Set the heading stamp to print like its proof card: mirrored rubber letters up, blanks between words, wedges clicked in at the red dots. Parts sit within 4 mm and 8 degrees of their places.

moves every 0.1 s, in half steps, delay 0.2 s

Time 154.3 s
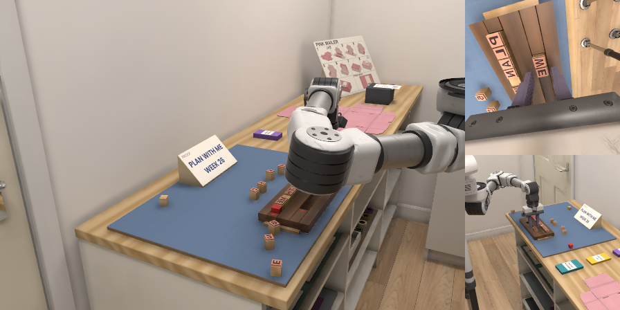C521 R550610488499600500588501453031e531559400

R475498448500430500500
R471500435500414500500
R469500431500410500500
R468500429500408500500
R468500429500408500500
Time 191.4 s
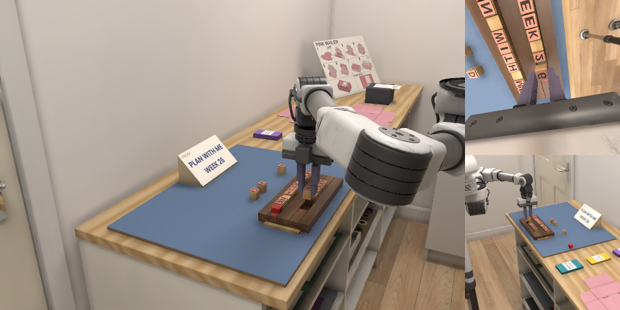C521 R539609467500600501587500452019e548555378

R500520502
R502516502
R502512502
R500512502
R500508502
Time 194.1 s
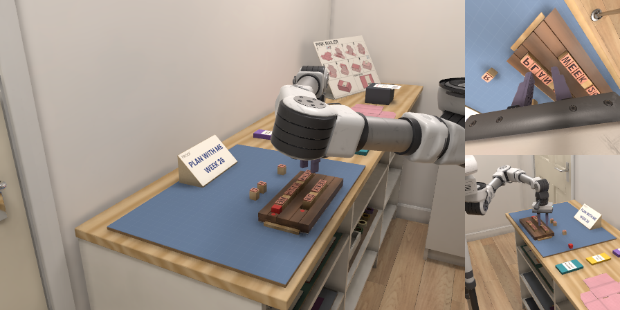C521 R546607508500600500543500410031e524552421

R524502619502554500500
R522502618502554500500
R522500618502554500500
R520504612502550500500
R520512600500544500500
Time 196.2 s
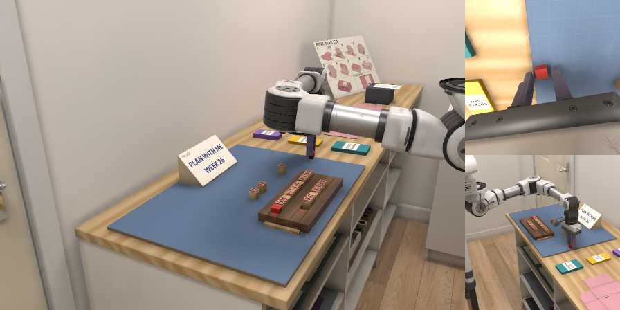C521 R556617557500600500468500405031e526559472

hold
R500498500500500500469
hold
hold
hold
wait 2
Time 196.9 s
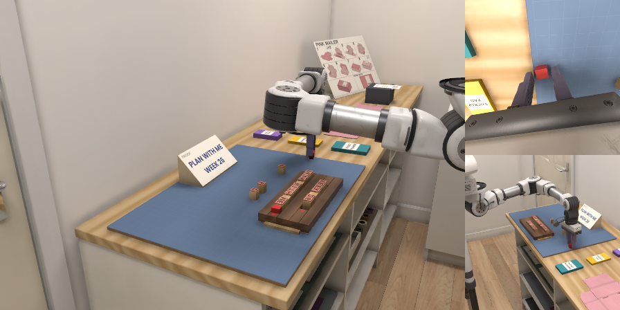C521 R556617557500600500468500405027e526559472

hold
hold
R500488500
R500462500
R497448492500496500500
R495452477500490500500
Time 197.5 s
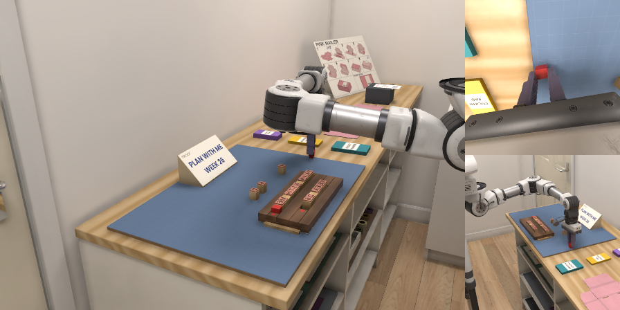C521 R556614557500600500468500405019e526558472

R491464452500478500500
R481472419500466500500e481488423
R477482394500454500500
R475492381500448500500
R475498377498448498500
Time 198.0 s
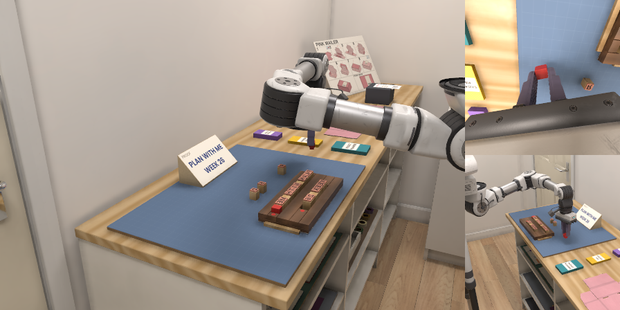C521 R553605541499600501491501400019e523553457

R473500375498448498500
R473500375498446500500
R473500375498446500500
R473500375500446500500
R473500375500446498500
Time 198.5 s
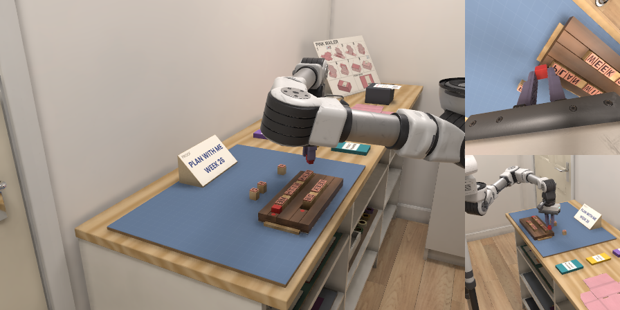C521 R546605509499600500538501407019e524551422

R473500375498446498500
R473500375498446500500e571508369
R475502381498448500500e578512380
R477506394500454500500
R481510419500466500500
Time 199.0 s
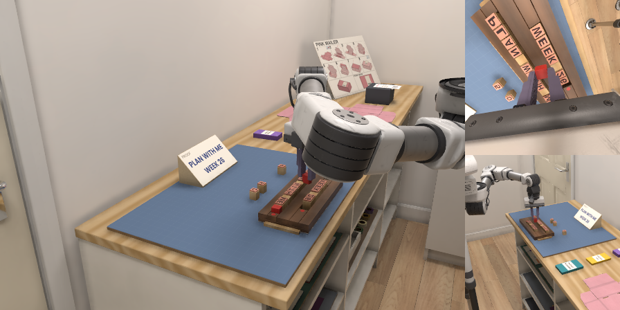C521 R539605477500600501577501436019e541553387

R488510446498476500500
R494508471498488500500
hold
R500502498
R500502500500500500500
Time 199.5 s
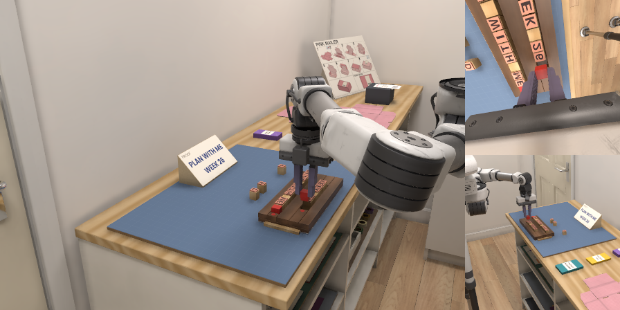C521 R537607463500600500587500452019e551555375

hold
R500508500
R498520502
R500526502
R500524502
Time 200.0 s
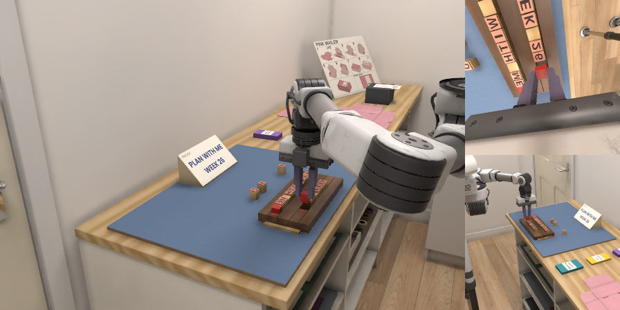C521 R537609463500600500588500452019e551556375

R502518502
R500514502
R500512500
R500510500
R500508500
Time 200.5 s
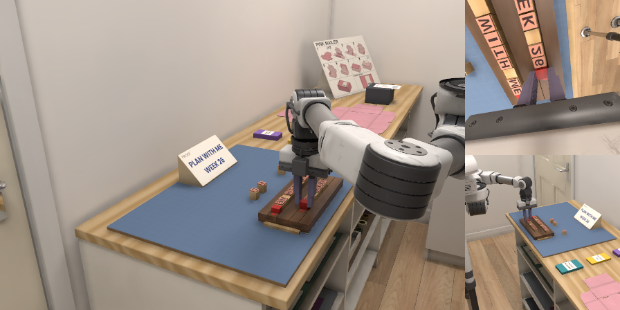C521 R537614464500600500587500452019e550558375

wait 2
R498508500
R498512500
R498516500
R498520500
hold
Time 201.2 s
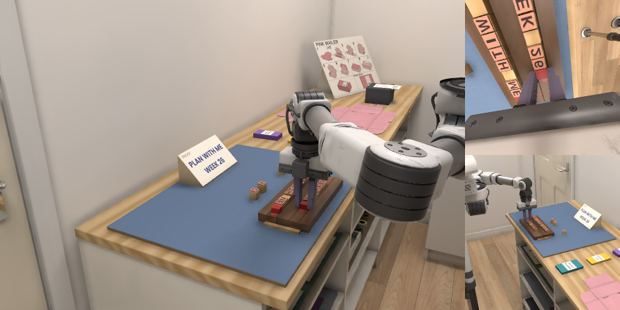C521 R537614464500600500587500452019e550558375

R498518500
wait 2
R498508500
R498500500
R498498500
hold
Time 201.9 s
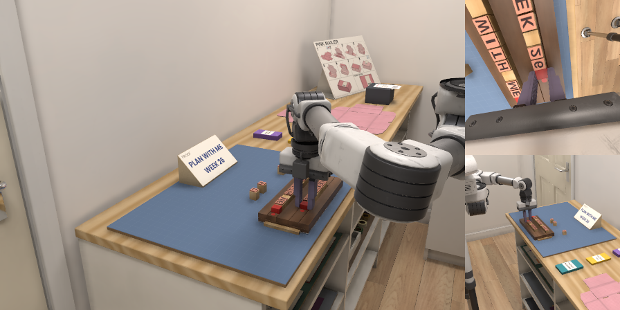C521 R537615464500600500588500452019e550558375

hold
R500500500
hold
hold
hold
R500500500500500500527
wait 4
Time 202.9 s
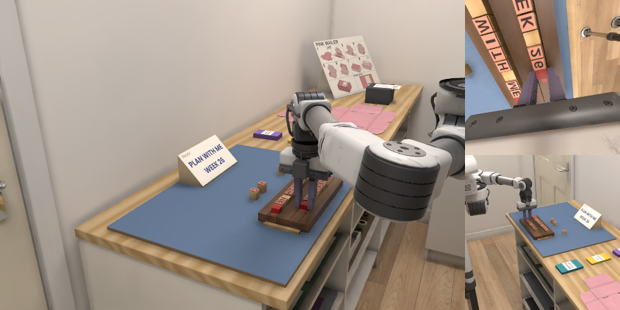C521 R537615464500600500588500452032e550558375

hold
R500494500
R500482500
R501462506
R505434519
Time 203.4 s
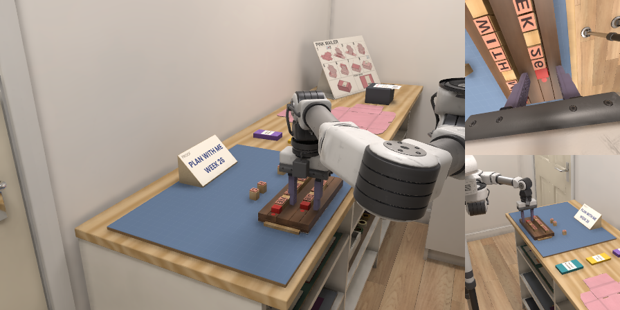C521 R537613464500600500588500452046e550557375

R515412536
R526404556
R534408572
R537416582
R535432578
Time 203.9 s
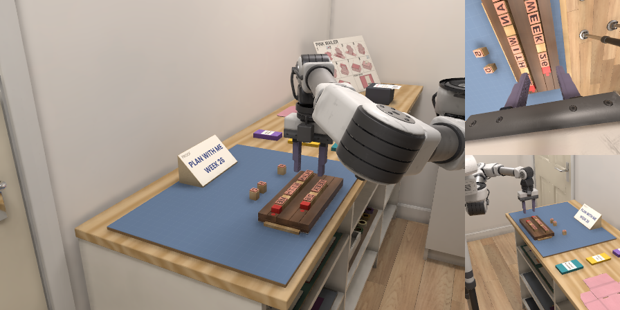C521 R542592475500600500587501451046e544544386

R528454559
R517472537500498500500
R508488517
hold
hold
